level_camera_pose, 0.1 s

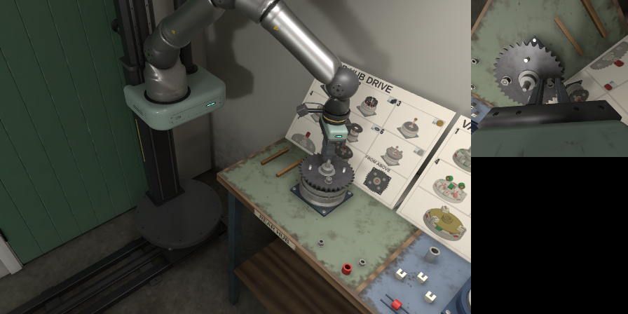R 263 648 767, 0 100 0, -2 0 100, 23. Base. Camera 1559, 1 65 76, 100 -1 0
R566662442500600500498500600023 B500500500

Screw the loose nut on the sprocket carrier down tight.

R566662442500600500452500587023
